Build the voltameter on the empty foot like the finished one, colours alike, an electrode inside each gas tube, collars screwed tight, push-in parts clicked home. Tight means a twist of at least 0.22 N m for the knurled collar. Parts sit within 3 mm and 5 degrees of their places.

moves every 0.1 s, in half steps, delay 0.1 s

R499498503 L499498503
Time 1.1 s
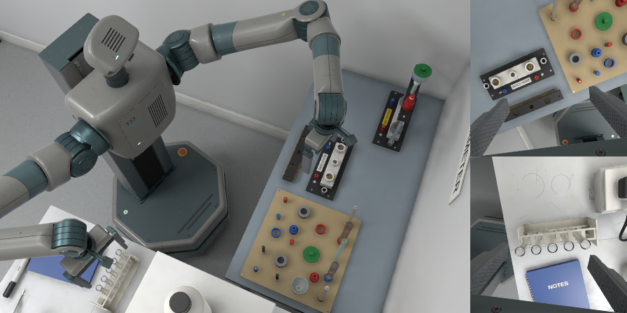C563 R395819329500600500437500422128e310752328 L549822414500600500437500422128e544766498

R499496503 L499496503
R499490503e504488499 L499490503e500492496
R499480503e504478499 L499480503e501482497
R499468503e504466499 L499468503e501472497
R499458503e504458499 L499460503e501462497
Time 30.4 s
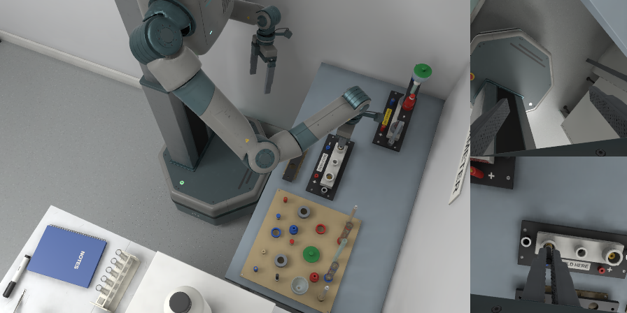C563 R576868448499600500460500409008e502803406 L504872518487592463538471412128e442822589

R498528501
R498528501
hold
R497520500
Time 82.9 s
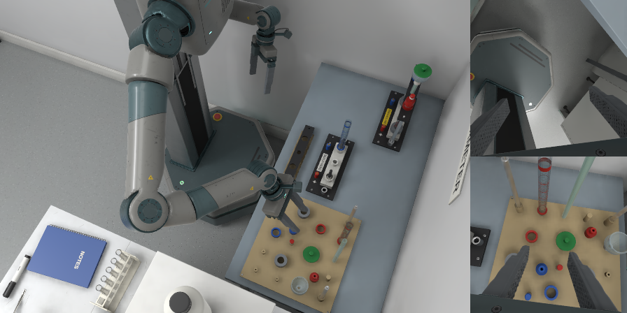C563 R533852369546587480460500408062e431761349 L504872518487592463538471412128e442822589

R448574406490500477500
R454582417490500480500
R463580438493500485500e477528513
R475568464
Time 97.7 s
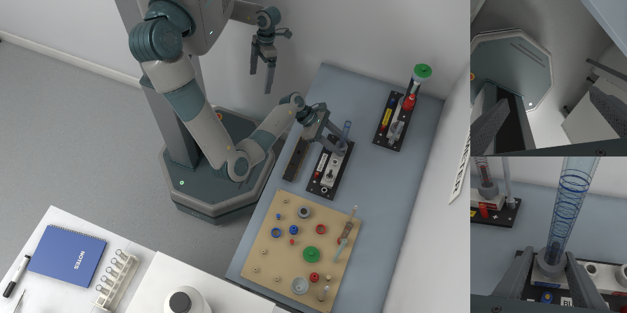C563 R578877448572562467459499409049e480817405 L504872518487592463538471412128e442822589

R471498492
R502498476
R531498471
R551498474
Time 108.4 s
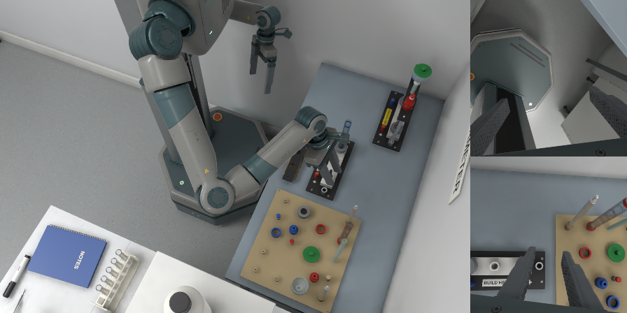C563 R563844402532592476449496414042e472794372 L504872518487592463538471412128e442822589

R523446385515492526500
R523448385516490528500
R521454386519490531500
R519460387520490533500
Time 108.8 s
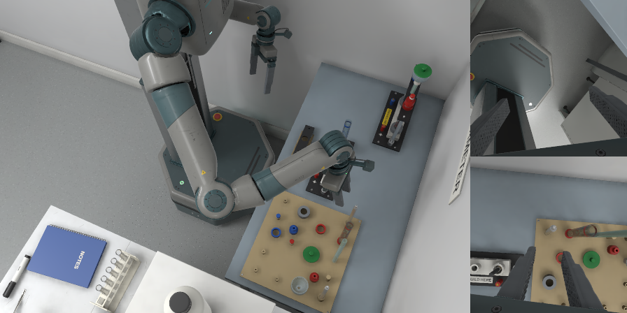C563 R567836382518598487454497411042e474782364 L504872518487592463538471412128e442822589

R516472402517490529500
R512484423514492525500
R506504452508494514500
R502516473e518490504
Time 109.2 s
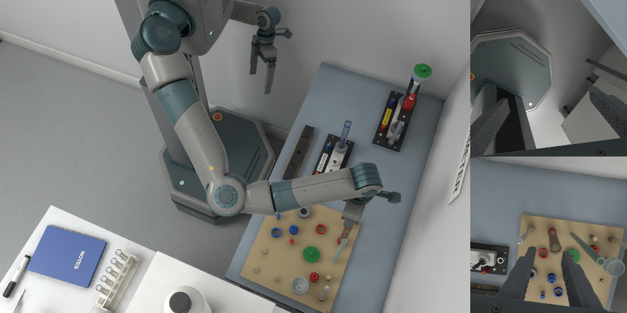C563 R569832365501600499459500409042e483772363 L504872518487592463538471412128e442822589

R500516490
hold
hold
hold
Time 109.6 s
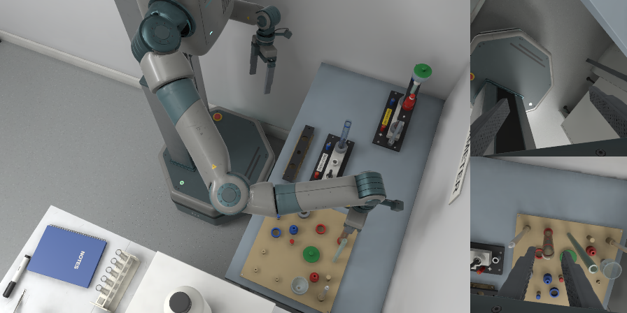C563 R570834363500600500460500408042e485771364 L504872518487592463538471412128e442822589

hold
hold
R498498504
R499498506
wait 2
R500510503
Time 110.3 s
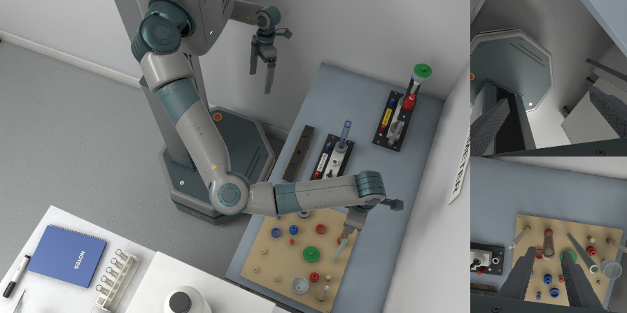C563 R570834363500600500460500408042e485771364 L504872518487592463538471412128e442822589

R498522504
R497536502
R497544502
R498544501
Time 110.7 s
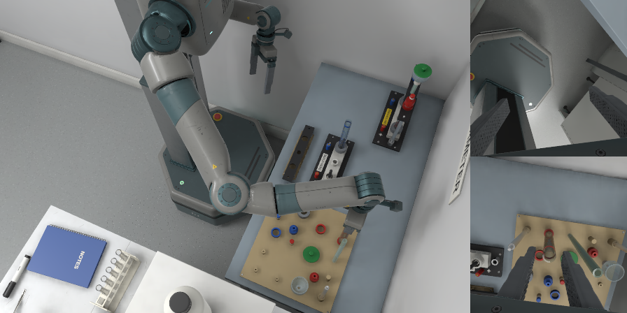C563 R570838363500600500460500408042e485773364 L504872518487592463538471412128e442822589

R500538503
R500522503
hold
hold
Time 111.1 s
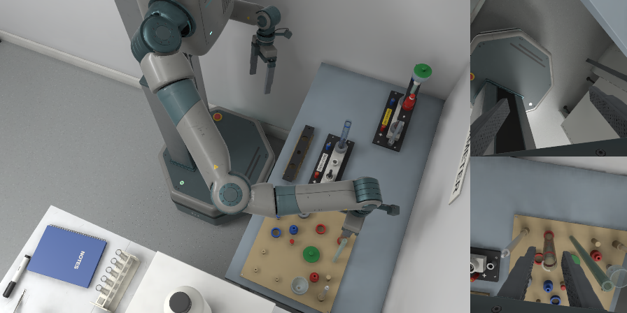C563 R570845363500600500460500408042e485775366 L504872518487592463538471412128e442822589

hold
R498496501500500500460
R498498501500500500460
R498498501500500500470
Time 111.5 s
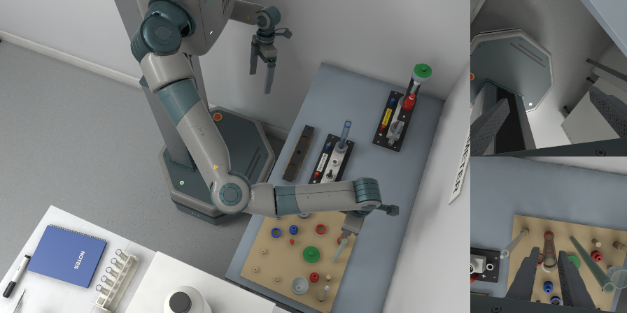C563 R570845363500600500460500408021e485776366 L504872518487592463538471412128e442822589

hold
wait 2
R500480503
R498460504
R498432504
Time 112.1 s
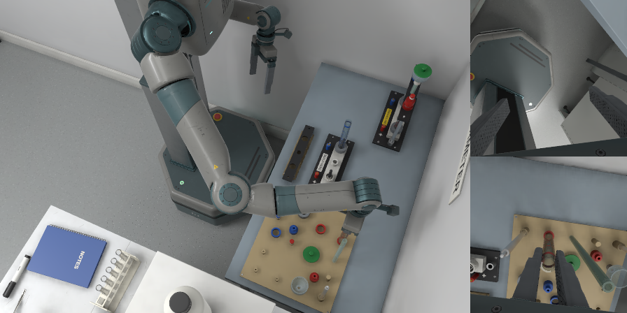C563 R570844363500600500460500408021e485776366 L504872518487592463538471412128e442822589

R492416509
R475412529
R457420556
R439432582e466490478
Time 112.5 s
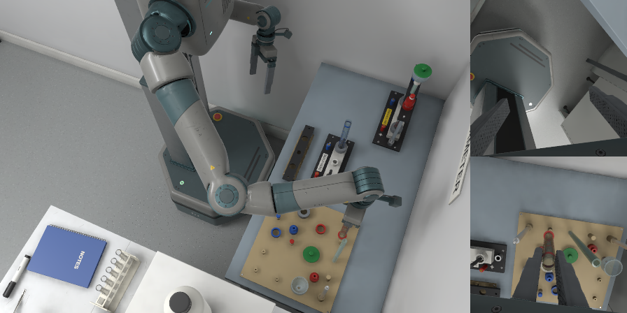C563 R568831366500600499460499408021e484771363 L504872518487592463538471412128e442822589

R435442603e471484479
R440450616e487474483
R454456628502500503500e507466490
R473462636e534460499
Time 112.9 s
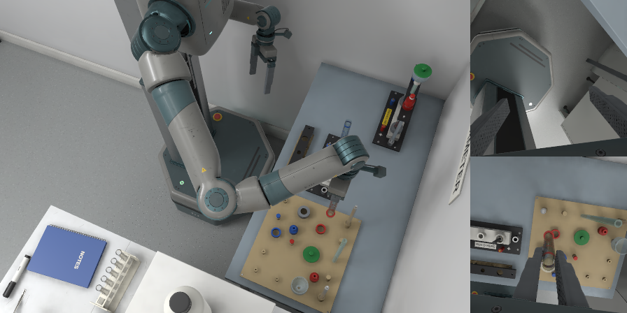C563 R558821383501600499460499408021e478769359 L504872518487592463538471412128e442822589

R494466640e558464513
R517472641e580466529
R533478636e592468541
R539490614
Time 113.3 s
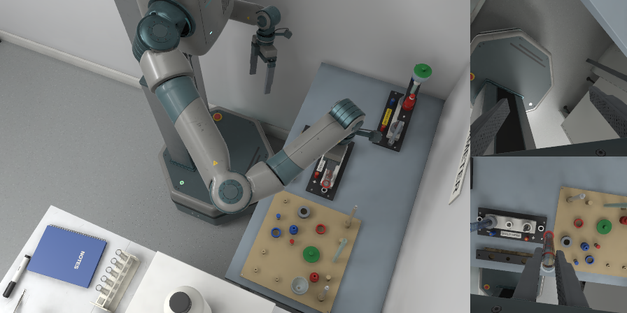C563 R558816406499600499460499408021e486763361 L504872518487592463538471412128e442822589

R534504587
R522520551
R508530524
R500526507
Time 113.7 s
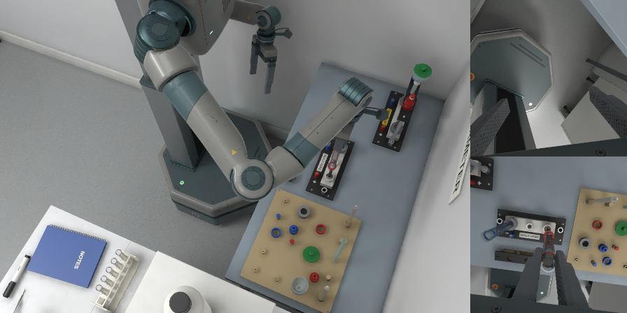C563 R564817420499600499460499408021e498761368 L504872518487592463538471412128e442822589

hold
hold
hold
hold
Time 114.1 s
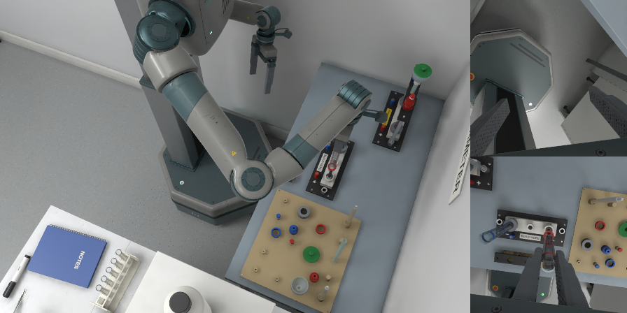C563 R564820420499600500460500408021e498763368 L504872518487592463538471412128e442822589

R498512501
R500526500
R500548500
R498560501
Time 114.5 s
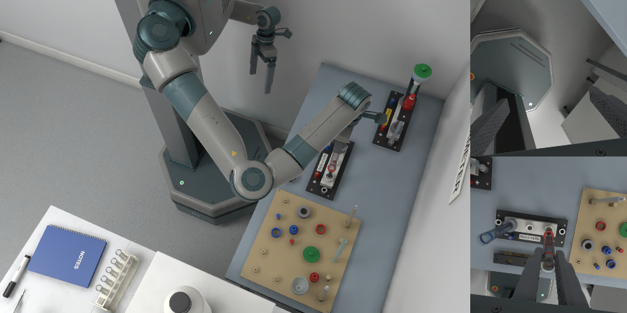C563 R564823420499600500460500408021e498764369 L504872518487592463538471412128e442822589

R498558501
R498548501
R498532501
R498522501
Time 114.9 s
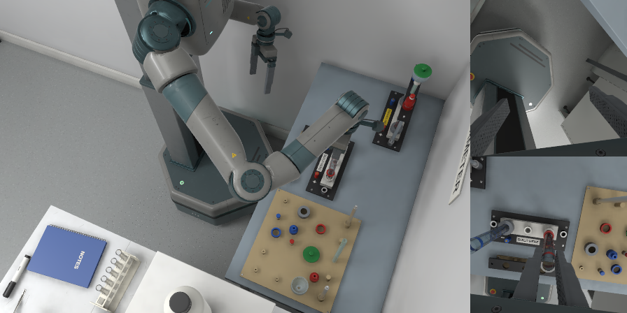C563 R564832420499600500460500408021e496769370 L504872518487592463538471412128e442822589

R498512501
hold
R498500501
hold
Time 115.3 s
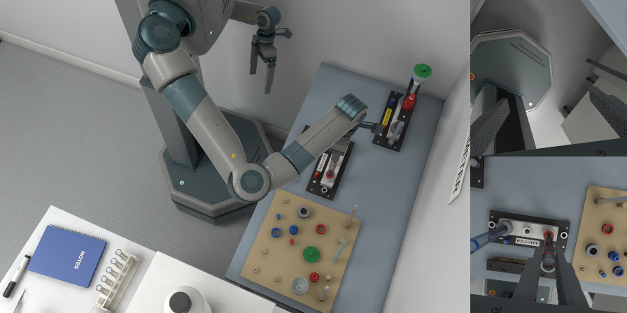C563 R564835420499600500460500408021e496771370 L504872518487592463538471412128e442822589

hold
hold
hold
R497498500
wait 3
R497506502
R496514501
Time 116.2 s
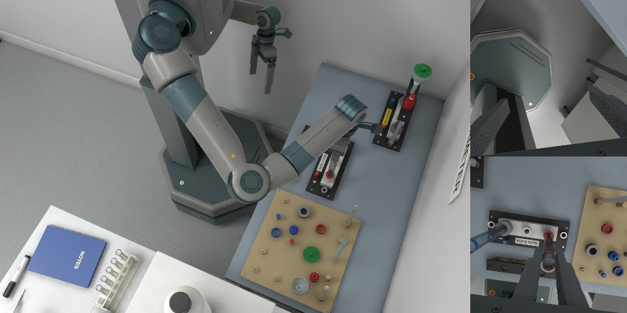C563 R564835419499600500460500408021e495771370 L504872518487592463538471412128e442822589

R496520501
R497518500
R498512501
hold
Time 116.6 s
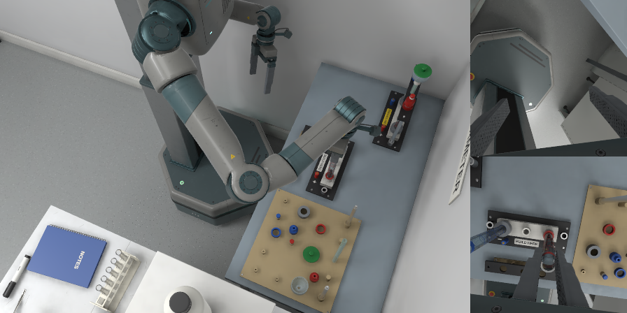C563 R564838419500600500460500408021e495772370 L504872518487592463538471412128e442822589

hold
hold
R498500501500500500517
hold
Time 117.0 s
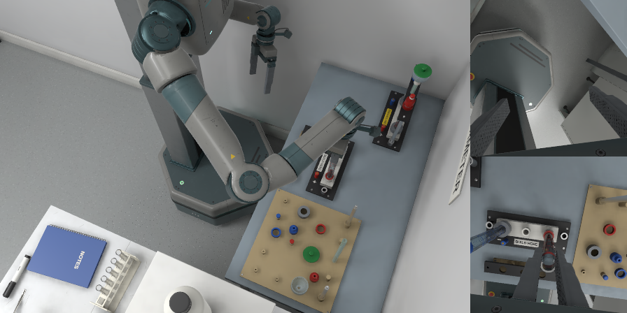C563 R564838419500600500460500408021e495773371 L504872518487592463538471412128e442822589

hold
hold
R497496502
R497482502
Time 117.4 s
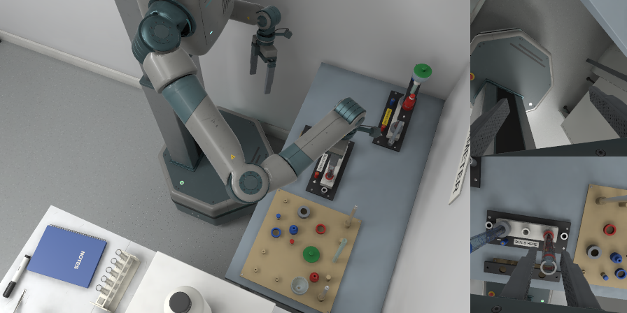C563 R564839419499600500460500408038e495773371 L504872518487592463538471412128e442822589

R498466501
R498440501e510468490
R493426500e510460487
R484434499496500495500
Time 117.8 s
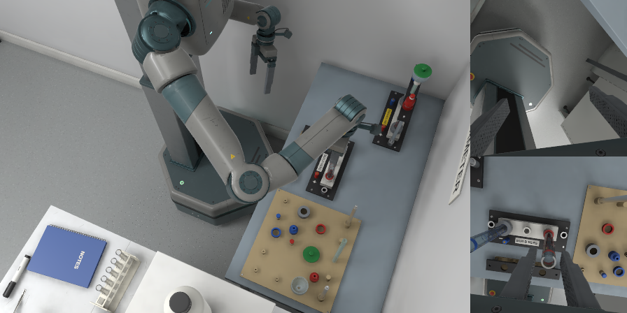C563 R563834419500600500460500408038e495770370 L504872518487592463538471412128e442822589

R470458497494500489524
R451492492490500477500
R433522485486500468500
R423552475485500464500
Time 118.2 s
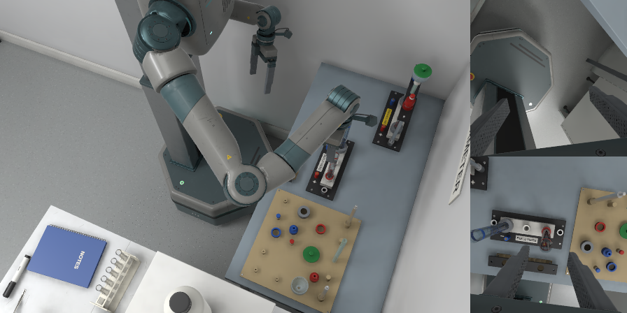C563 R560826419506600497460500408062e492767366 L504872518487592463538471412128e442822589

R423570465486500463500
R433584455488500464500
R446592446487500467500
R463596438486500468500e384532483
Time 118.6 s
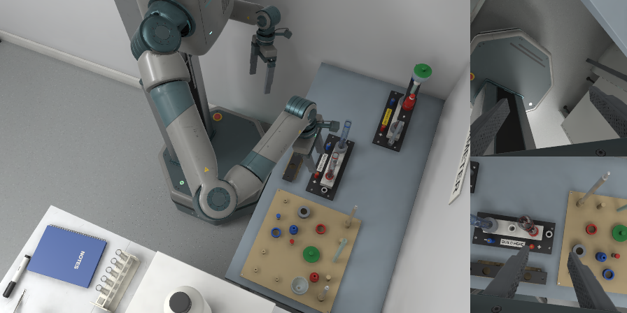C563 R547837413527595488460500409062e472773359 L504872518487592463538471412128e442822589

R473598432486500468500e393526489
R484600427486500468500
R493598425486500468500
R500598427487500470500
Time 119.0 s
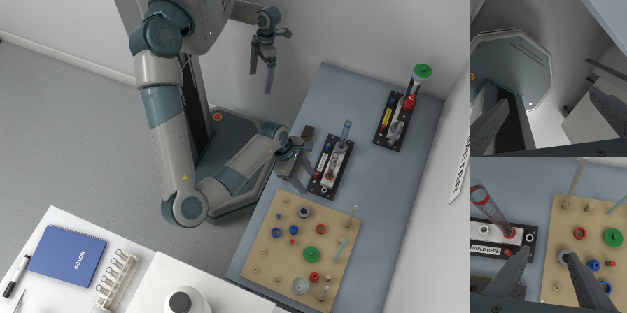C563 R542854402544587480459500409062e453779357 L504872518487592463538471412128e442822589

R503594435488500471500
R503578455
R503558475494500489500e487522513
R503532490
